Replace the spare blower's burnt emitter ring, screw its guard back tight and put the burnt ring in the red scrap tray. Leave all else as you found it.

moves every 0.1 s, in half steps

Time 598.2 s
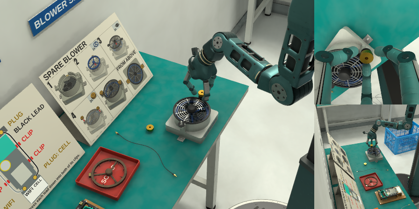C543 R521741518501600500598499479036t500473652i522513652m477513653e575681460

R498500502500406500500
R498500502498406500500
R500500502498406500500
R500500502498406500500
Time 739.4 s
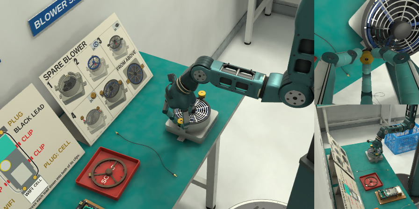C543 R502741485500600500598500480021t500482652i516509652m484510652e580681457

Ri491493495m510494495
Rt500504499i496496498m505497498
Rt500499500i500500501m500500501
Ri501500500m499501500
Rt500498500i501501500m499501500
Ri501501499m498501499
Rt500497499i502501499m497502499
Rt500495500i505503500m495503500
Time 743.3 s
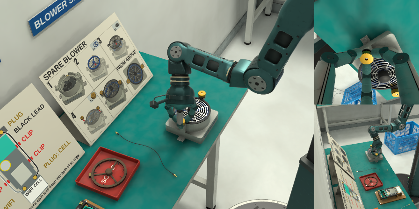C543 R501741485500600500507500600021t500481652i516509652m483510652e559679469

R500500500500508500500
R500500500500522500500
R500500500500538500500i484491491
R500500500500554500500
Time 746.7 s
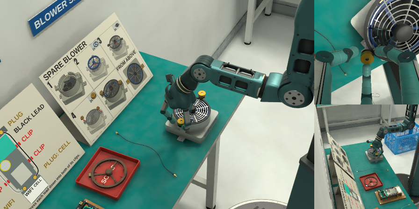C543 R501741485500600500600501490036t500474652i523513652m477513652e580681457

R502500500500424498500
R500500500500412500500
R498500500500408500500
R500500502500408500500
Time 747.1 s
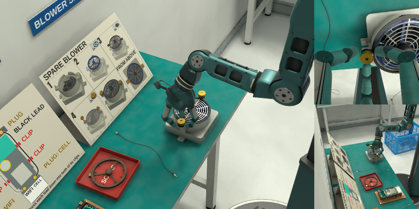C543 R501741485500600501587500549036t500474652i523513652m477513652e574681460

R500500502498408500500
R500500502498408500500
R500500502500408500500
R500500502500420498500
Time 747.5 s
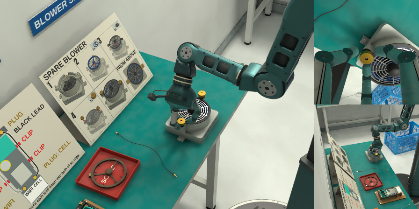C543 R502741485499600500537500593036t500474652i523513652m477513652e564680466

R498500500500440498500
R498500500500462498500
hold
hold
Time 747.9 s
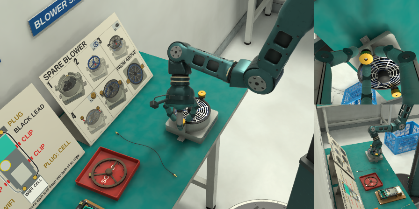C543 R501741485500600500507500600036t500474652i523513652m477513652e559679469

Rt500499500
Rt500503500i496498500m504498500
hold
Rm504498500
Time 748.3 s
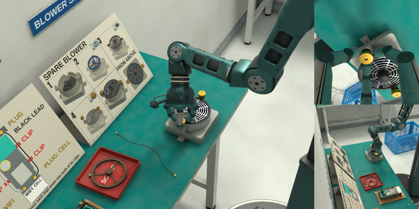C543 R501741485500600500507500600031t500476652i520512652m480512652e559679469

Rt500503501i496498500m504498500
Rt500503501i496498500m504498500
Rt500504500i496498500m504498500
Rt500505500i496498500m500500499
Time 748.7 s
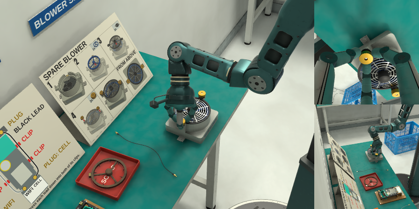C543 R501741485500600500507500600024t500479653i517510653m483510653e559679469

Rt500503499i497498499m504498498
Rt500507497i491495495m510494495
Rt500509495i489494493m514492493
R500500500500508500500i489494494m513493494
R500498498500522500500
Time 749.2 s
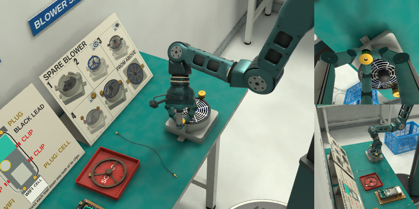C543 R501741485500600500512500599021t500480652i515509652m483510652e559679469

R500498498500538500500i490495495
R500500498500554502500
R500498500500562502500t500510496i488494494m514492493
R502498500500566502500t500511495i487493493m516491492
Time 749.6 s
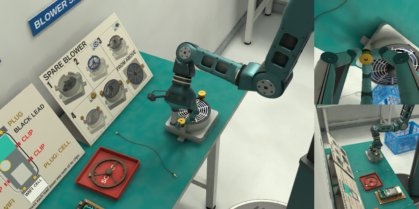C543 R501741485500600500549500587021t500480652i515509652m484510652e565680466

R500500498500566500500t500512495i485492492m517490491
R500498498500564500500t500511495i487493493m515491492
R500498498500564500500t500512495i485492492m516491491
R500498498502566502500i485492492
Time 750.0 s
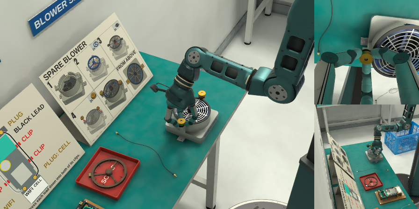C543 R502741485500600500584500554021t500481652i515509652m484509652e572681461

R500498498502566502500i485492492
R500498498500566500500i485492492
R498498498500564500500
R498498498502564500500
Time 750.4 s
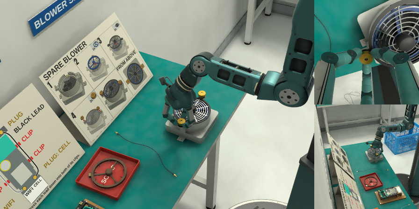C543 R502741485500600500600500509020t500481652i515509652m484509652e578681458

R498498498502556502500
R498498498502544502500
R498498498500528500500
R498498498500512500500
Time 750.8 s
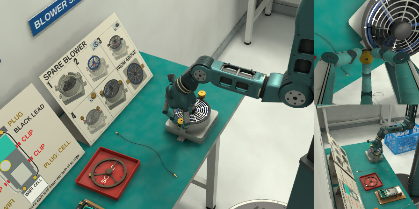C543 R502741485500600500598500480020t500481652i516509652m484509652e580681457

hold
hold
R500500498500500500500
hold
hold
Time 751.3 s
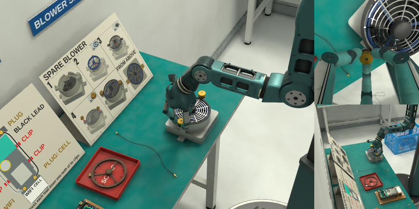C543 R502741485499600500598501479020t500481652i516509652m484509652e581681457

hold
Rt500510496i487493494m513493494
Rt500504499i495497498m505497498
Rt500499500i501500500m499500500
Rt500499500
Rt500498499i501501499m499501499
Rt500498499i501501499m498501499
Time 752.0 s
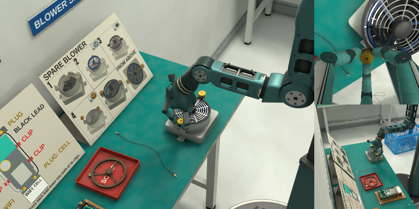C543 R502741485499600500598501480025t500479652i518511652m483510652e581681457

Rt500495500i504502500m495503500
Ri505503500
Rm496502501
Ri502501500
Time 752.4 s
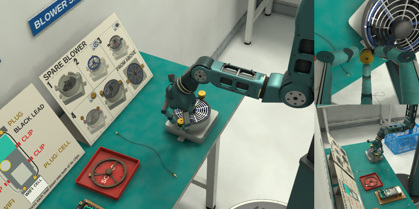C543 R502741485499600500598501480035t500474652i523513652m478513652e581681457

R500500502500498500500
R500500502502482500500
R498498500502462500500
R498498500500438498500
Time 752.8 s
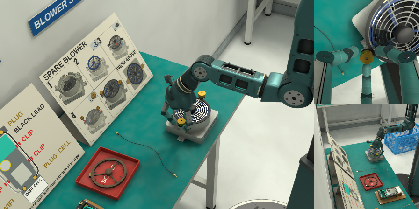C543 R502741485500600501600500499036t500474652i523513652m477513652e580681457

R500500502500420498500
R500500502500410500500
R498500500498408500500
R498500500498408500500
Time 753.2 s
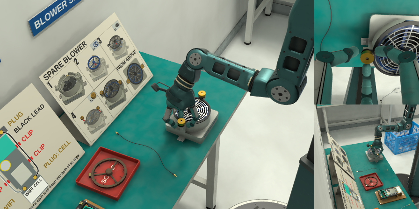C543 R501741485500600500580500560036t500474652i523513652m477513652e573681460

R500500502500408500500
R500500502500408500500
R500498502500410500500
R500498500498426498500
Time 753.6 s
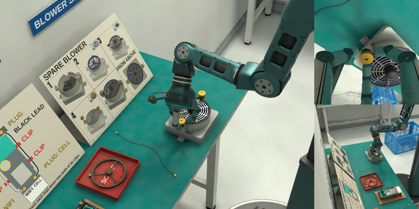C543 R502741485499600500526500597036t500474652i523513652m477513652e564680466

R500500500498446498500
R500500500500470500500
hold
hold
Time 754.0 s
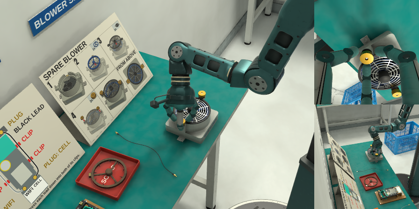C543 R502741485499600500507500600036t500474652i523513652m477513652e560679469

R500500500500500498500
hold
hold
Rt500502500i499499500m502499500
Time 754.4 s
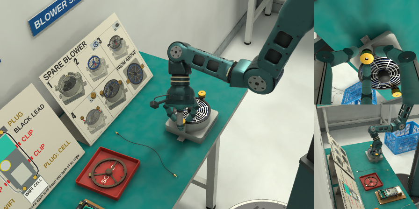C543 R502741485500600500507500600036t500474652i523513652m477513652e559679469

Rt500505500i497498500m504498500
Rm504498500
Rt500505500i497498500m504497500
Rt500505500i497498500m504497500
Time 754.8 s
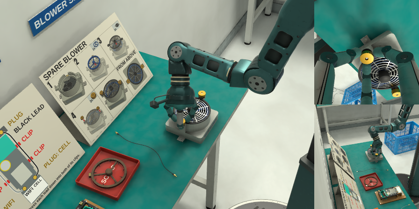C543 R502741485500600500507500600026t500480652i520511652m482510653e559679469

Rt500505500i497498500m504497500
Rt500499500i497498501m501500500
Rt500499499i496498500
Rt500502499i499500500m502499499
Rt500508498i494497497m508495497
Rt500511496i490494494m513493494
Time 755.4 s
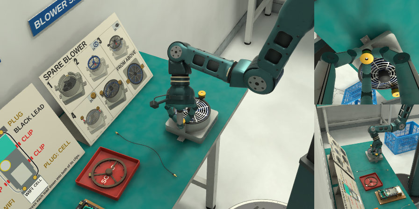C543 R502741485500600500507500600021t500482653i517510652m483510653e559679469

Rt500511496i489494494m513492494
R500500500500502500500m513493493
R500500500500512500500
R500500500500526500500
R500500500500544502500
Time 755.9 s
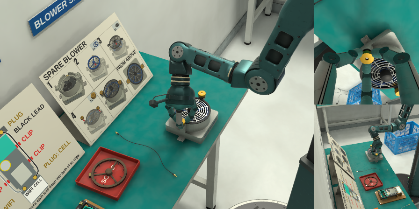C543 R502741485500600500516500599020t500482653i516509652m484509653e561679468

R500500500500558502500
R500500500500564500500
R500500500500566500500
R500500500502566500500
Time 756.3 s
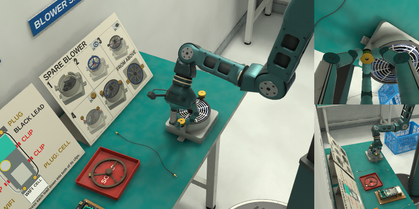C543 R502741485500600499558501582020t500482653i516509652m484509652e567681464

R500500500502564500500t500511495i489494494m514493493
R500500500500564500500m514493493
R500500500500566502500m514493493
R500500500502566502500m514493493
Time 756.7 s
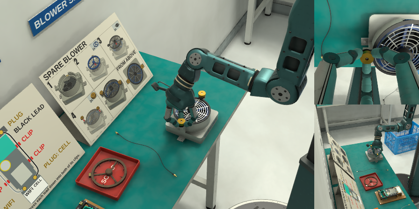C543 R501741485500600500586500551020t500482653i516509652m484509652e574681460

R500500500502564500500m514493493
R500500500500564500500m514494493
R500500500500564500500m514494493
R500500500500554500500i489494495m514494493
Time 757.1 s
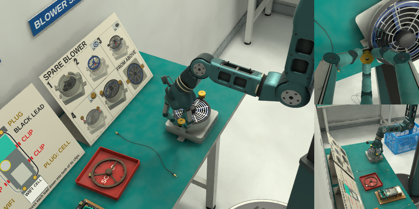C543 R501741485500600500600500499020t500483653i516509652m484509652e579681457

R500500500500540500500i489494495m514494493
R500500500500522500500i489494495m514494493
Ri489494495m514494494
Ri489494495m514494494
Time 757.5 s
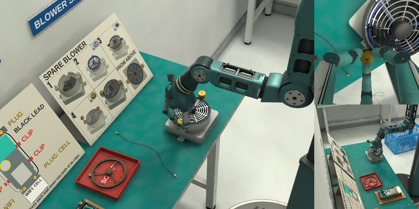C543 R501741485500600500598500480020t500483653i516510652m484509653e580681457

Ri488494495m514494494
Ri488495495m514494493
Ri488495495m515494493
Ri489495494m515495493
R502500500i488495494m515495493
Ri488495494m515495493
Ri489495495m515495493
Ri489495495m515495493
Ri489495495m515495493
Rt500506497i494497497m508497496
Rt500501500i499500500m501500500
Rt500499500i501500500m499500500
Rt500499500i501501500m499501500
Rt500498500i502501500m498501500
Rt500498500i502501500m498501500
Rt500493499i506503500m494503500
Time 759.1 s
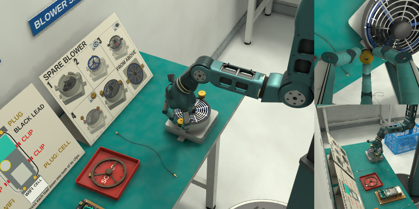C543 R502741485500600500598500480027t500478653i519511652m481511653e580681457

Ri504502500
hold
Rt500499500
R500500500500492500500m500500499
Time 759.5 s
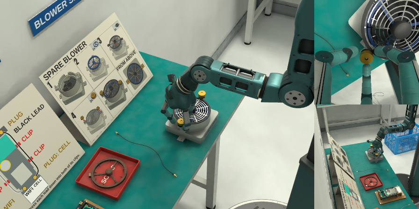C543 R502741485500600500598500481037t500473652i522513652m477514653e580681457

R500500500500474500500
R500500500500452500500
R500500502500428500500
R500500500500414500500
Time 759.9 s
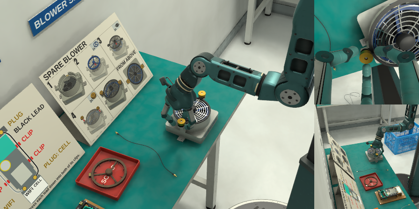C543 R502741485500600500598500522036t500473652i523513652m477513652e578681458

R498500500500408500500
R498500502500408500500
R500500502498408500500
R500500500498408500500
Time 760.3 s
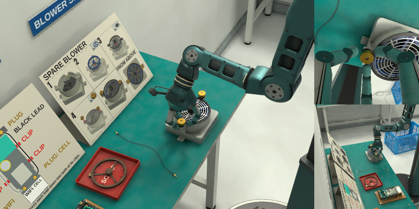C543 R502741485500600500562500579036t500473652i523513652m477513652e570681462

R498500502500408500500
R498498502500418500500
R500498500500436498500
R500498500500458498500
